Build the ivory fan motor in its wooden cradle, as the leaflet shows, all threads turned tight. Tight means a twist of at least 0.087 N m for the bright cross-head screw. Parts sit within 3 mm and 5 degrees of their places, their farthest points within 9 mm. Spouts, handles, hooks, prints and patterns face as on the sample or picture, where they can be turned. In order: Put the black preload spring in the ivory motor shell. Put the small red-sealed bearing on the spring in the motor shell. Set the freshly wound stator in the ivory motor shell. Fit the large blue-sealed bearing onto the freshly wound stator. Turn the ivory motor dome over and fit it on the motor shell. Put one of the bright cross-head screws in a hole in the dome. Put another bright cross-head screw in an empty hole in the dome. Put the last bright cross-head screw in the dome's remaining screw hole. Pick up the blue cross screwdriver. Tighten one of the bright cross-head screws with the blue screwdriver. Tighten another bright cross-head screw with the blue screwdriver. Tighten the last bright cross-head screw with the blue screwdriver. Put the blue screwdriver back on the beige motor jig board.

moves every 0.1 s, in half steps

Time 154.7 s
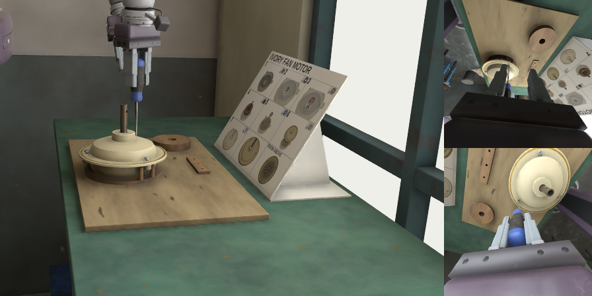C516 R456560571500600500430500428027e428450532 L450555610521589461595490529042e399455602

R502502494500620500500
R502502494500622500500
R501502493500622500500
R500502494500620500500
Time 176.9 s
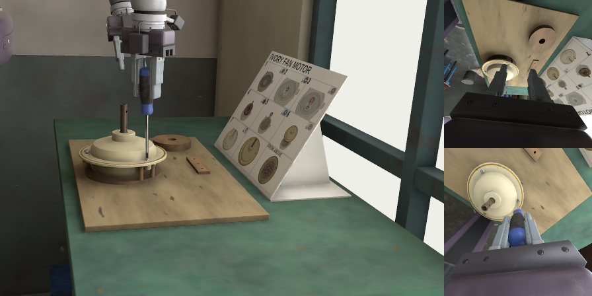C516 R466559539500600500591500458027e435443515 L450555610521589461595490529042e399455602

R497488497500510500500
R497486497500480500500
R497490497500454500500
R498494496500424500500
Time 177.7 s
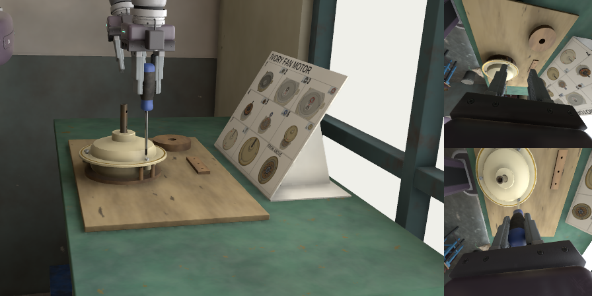C516 R466557538500600500583501556027e434442514 L450555610521589461595490529042e399455602

R500498497500388500500
R500498497500390500500
R500498500501388498500
R500496500501388498500
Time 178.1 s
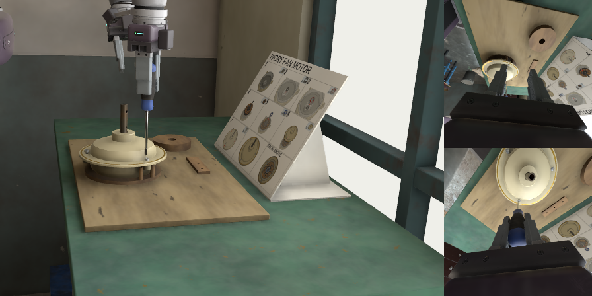C516 R466557538500600500515500599027e434442514 L450555610521589461595490529042e399455602

R500496500498390499500
R500498500498390499500
R499498502500388500500
R499498502500388500500
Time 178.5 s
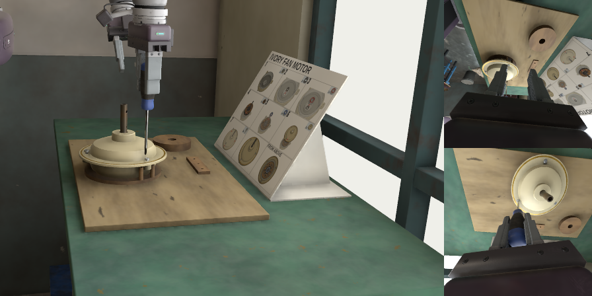C516 R466557539500600500438500578027e434442514 L450555610521589461595490529042e399455602

R499498502500388500500
R496498502501388498500
R496496502500388497500
R496496502498388499500
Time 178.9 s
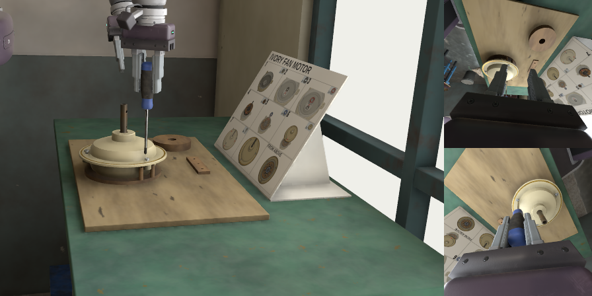C516 R466556539500600500400500507027e433441514 L450555610521589461595490529042e399455602

R496498502500388500500
R496498499500390500500
R496498499501390498500
R493496499501388498500
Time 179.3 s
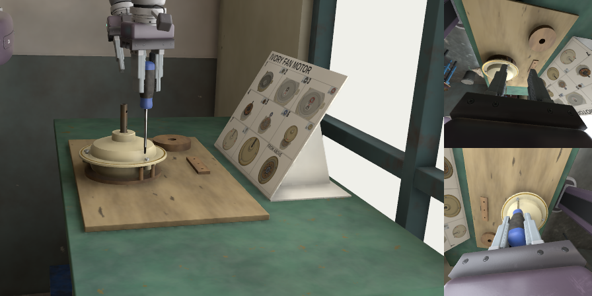C516 R465556540500600501427500432027e433441515 L450555610521589461595490529042e399455602

R493496499498392499500
R494498498498412499500
R497500497500436500500
R497498497500466500500
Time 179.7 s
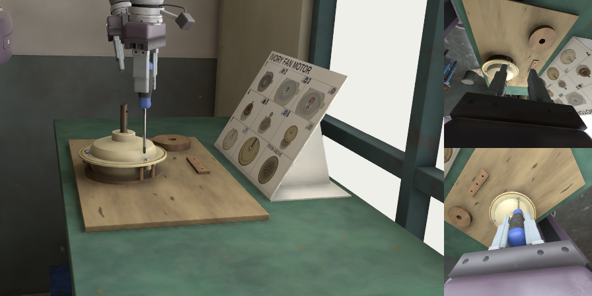C516 R464556540500600500477500403027e432441515 L450555610521589461595490529042e399455602

R497498497500488500500
hold
hold
R505502497500502500500
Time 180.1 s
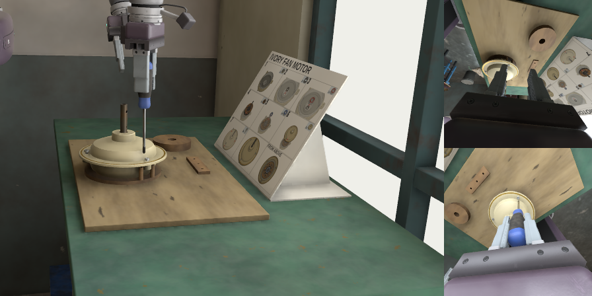C516 R464556540500600500479500402027e432441515 L450555610521589461595490529042e399455602

R511508496500504500500
R508512497500506500500
R503512497501512498500
R500508497501530498500
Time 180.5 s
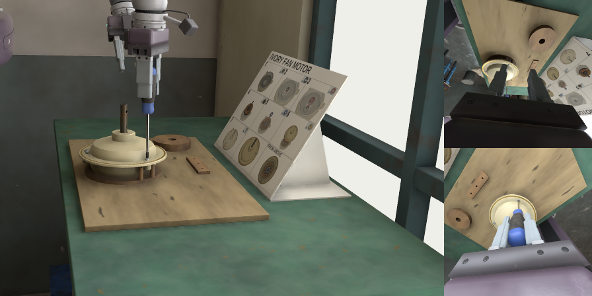C516 R466559539500600500472500404027e434443515 L450555610521589461595490529042e399455602

R500504497500554500500
R501502498500584500500
R503502497500606500500
R503502497500618500500
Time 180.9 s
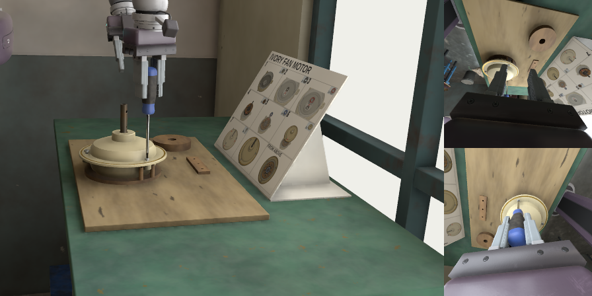C516 R467559539500600500419500441027e435444515 L450555610521589461595490529042e399455602

R502502494500622500500
R501502493500620500500
R501502493500620500500
R500502494500622500500
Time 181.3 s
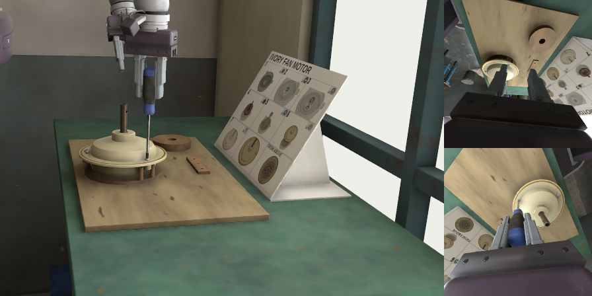C516 R467559539500600501404500527027e435444515 L450555610521589461595490529042e399455602

R498502493498620499500
R497502495498620499500
R497502495500622500500
R497502495500620500500
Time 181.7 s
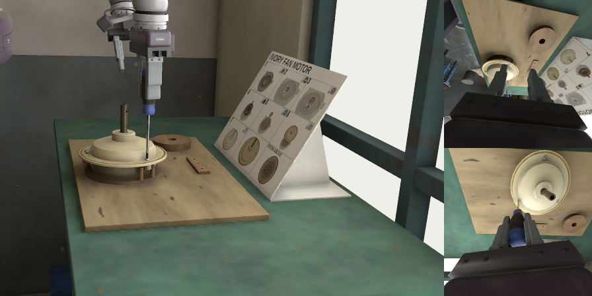C516 R467559538500600500460500592027e435443515 L450555610521589461595490529042e399455602

R497502495500620500500
R495502496500622500500
R495502496500622500500
R494502498502620501500
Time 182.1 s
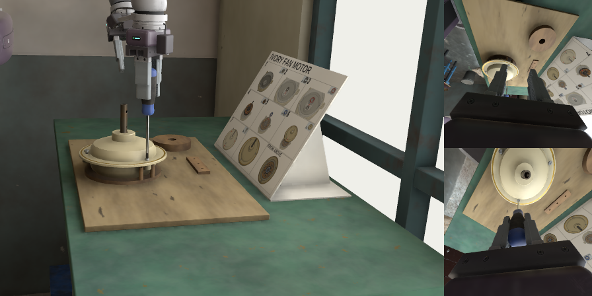C516 R466559538500600500547500588027e435443515 L450555610521589461595490529042e399455602

R494502498502620501500
R496502499502622501500
R496502499502620501500
R496502502502620501500
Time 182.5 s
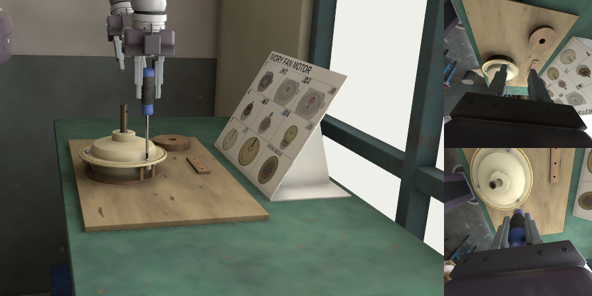C516 R466559538500600500598500519027e435443515 L450555610521589461595490529042e399455602

R496502502502618501500
R497502500502596501500
R498502499502570501500
R498494499500538500500
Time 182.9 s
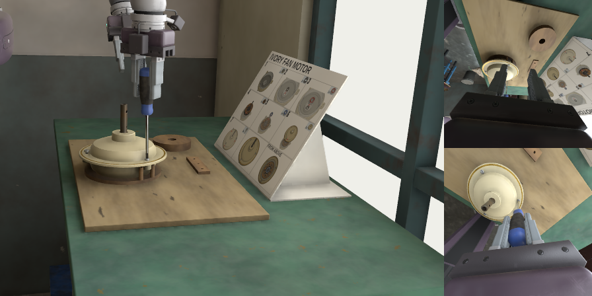C516 R466559539500600500590500457027e435443515 L450555610521589461595490529042e399455602

R498488499500510500500
R497486497500480500500
R497490497500452500500
R498494496500422500500
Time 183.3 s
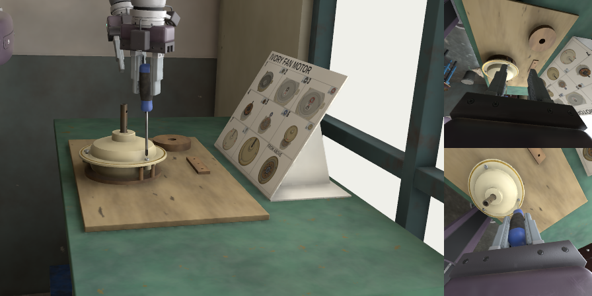C516 R465557539500600500598500479027e434442515 L450555610521589461595490529042e399455602

R498496496500402500500
R498498496500392500500
R498498496500390500500
R501498496500390500500
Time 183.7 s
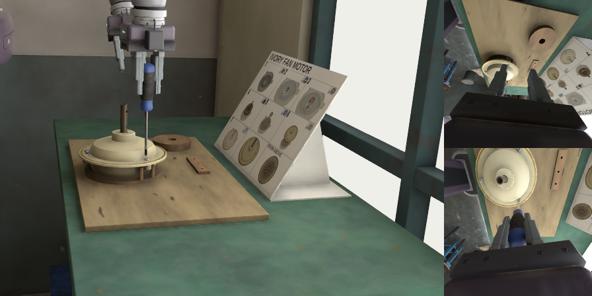C516 R466557538500600500583501555027e434442514 L450555610521589461595490529042e399455602

R500498497500390500500
R500498497500388500500
R500496500501388498500
R500496500501388498500
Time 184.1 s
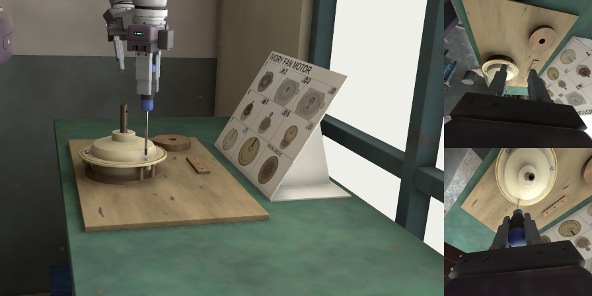C516 R466557538500600500516500599027e434442514 L450555610521589461595490529042e399455602

R500498500498388499500
R500498500498388499500
R499498502500388500500
R499498502500390500500
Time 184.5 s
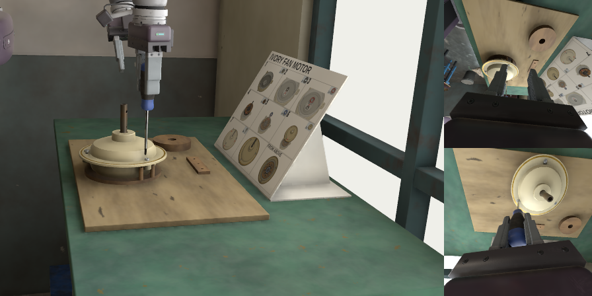C516 R466557539500600500438500578027e434442514 L450555610521589461595490529042e399455602

R499498502500390500500
R497496500501390498500
R497496500501388498500
R496498502498388499500
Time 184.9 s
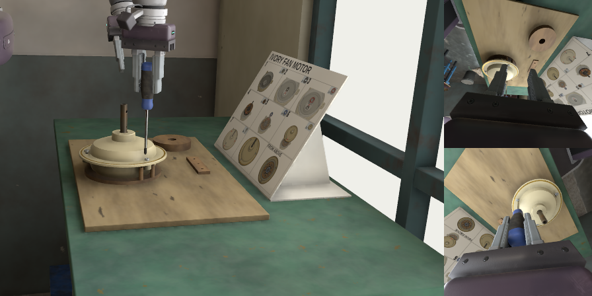C516 R466557539500600500400500508027e433442514 L450555610521589461595490529042e399455602

R496498502498388499500
R494498500501388498500
R494496500501388498500
R494496498500390500500
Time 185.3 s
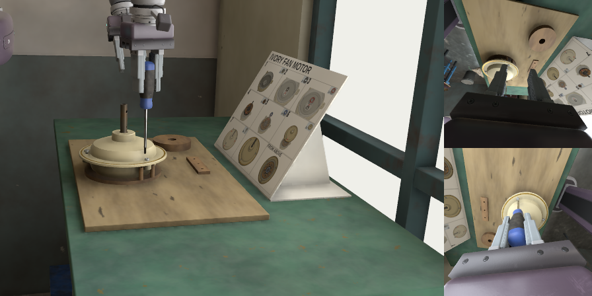C516 R465556540500600500427500432027e433441515 L450555610521589461595490529042e399455602

R494498498498394499500
R496498499500412500500
R496498499500436500500
R497498497500466500500
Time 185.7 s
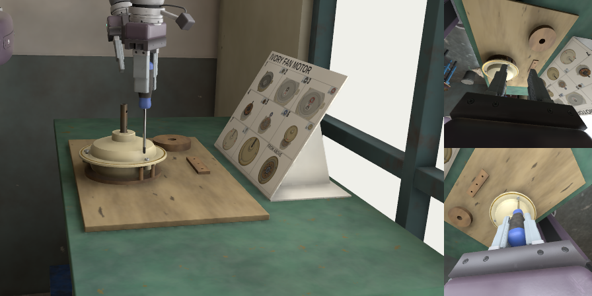C516 R464556540500600500476500403027e433441515 L450555610521589461595490529042e399455602

R497498497501488498500
hold
R497498497500500500500
R500500497
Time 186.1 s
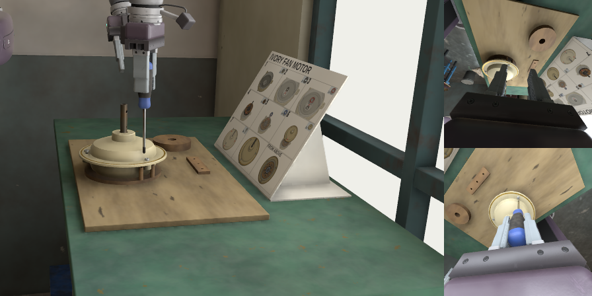C516 R464556540500600500478500402027e432441515 L450555610521589461595490529042e399455602

R505504497500502500500
R510508495500504500500
R508510497500506500500
R504512498500512500500
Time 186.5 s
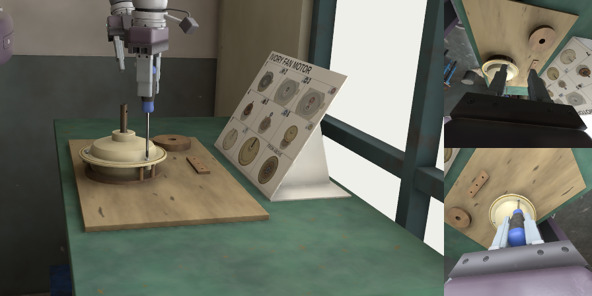C516 R466559540500600500475500403027e434443515 L450555610521589461595490529042e399455602

R498510499500530500500
R498504499500552500500
R500502497500582500500
R503502497502608501500
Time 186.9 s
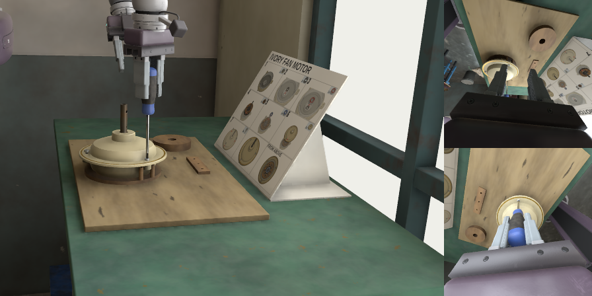C516 R466559540500600500434500425027e435444516 L450555610521589461595490529042e399455602

R502502494500620500500
R502502494500622500500
R500502494500620500500
R500502494500620500500
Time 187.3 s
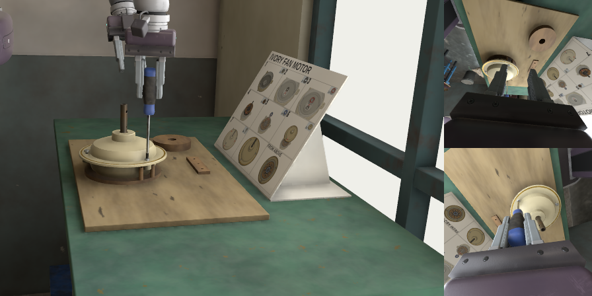C516 R467559539500600500400500505027e435444515 L450555610521589461595490529042e399455602

R500502494500620500500
R500502494500622500500
R497502495500622500500
R497502495500622500500
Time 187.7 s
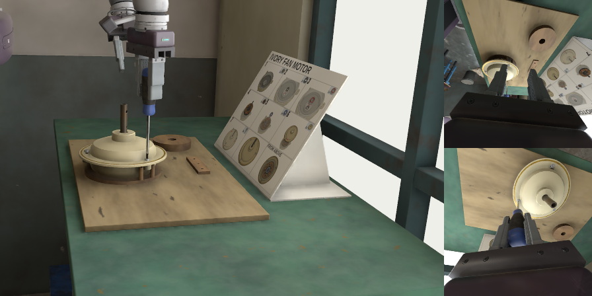C516 R467559538500600500441500581027e435443515 L450555610521589461595490529042e399455602

R497502495500622500500
R497502495499622502500
R495502496499622502500
R495502496500620500500
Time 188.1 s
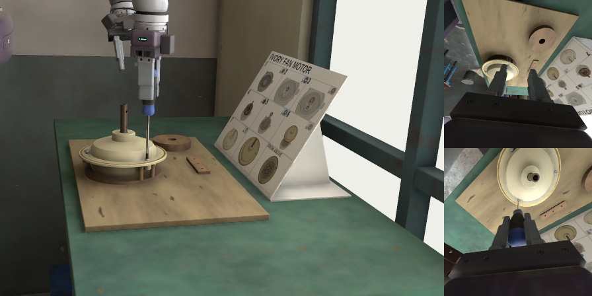C516 R466559538500600500526500596027e435443515 L450555610521589461595490529042e399455602

R494502498500620500500
R494502498500622500500
R496502499500622500500
R496502499502620501500
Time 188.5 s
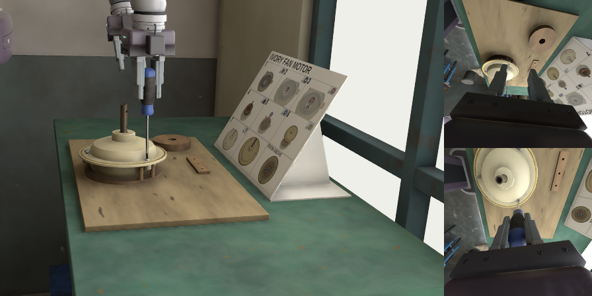C516 R466559538500600500592500540027e435443515 L450555610521589461595490529042e399455602

R497502500502620501500
R497502500502618501500
R497502500500596500500
R497502500500570500500
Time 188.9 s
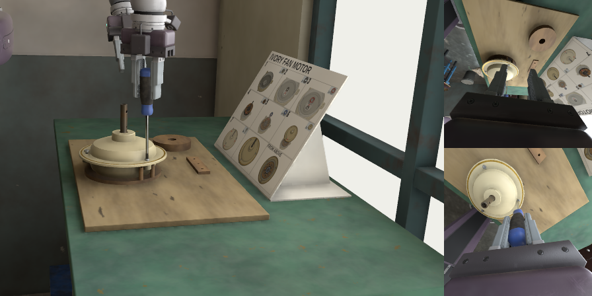C516 R466560539500600499594500465027e435443515 L450555610521589461595490529042e399455602

R497496497500540500500
R497488497500510500500
R498486496500480500500
R498490496500452500500
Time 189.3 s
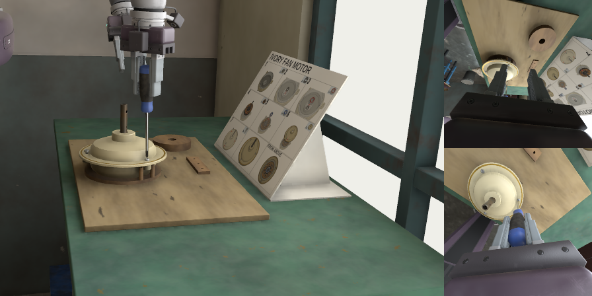C516 R466558539500600500594500466027e434442515 L450555610521589461595490529042e399455602

R498494496500424500500
R498496496500402500500
R498498496500392500500
R500498497500388500500
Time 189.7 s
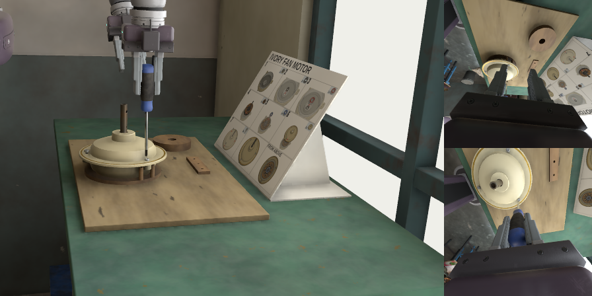C516 R465558538500600500593500537027e434442514 L450555610521589461595490529042e399455602

R500498497500390500500
R500496497500390500500
R500496497500390500500
R501498498500388500500
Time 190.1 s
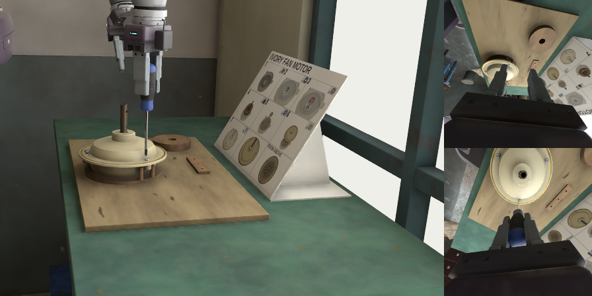C516 R466557538500600500536500593027e434442514 L450555610521589461595490529042e399455602

R500498500500388500500
R500498500500388500500
R499496502501388498500
R499496502501390498500
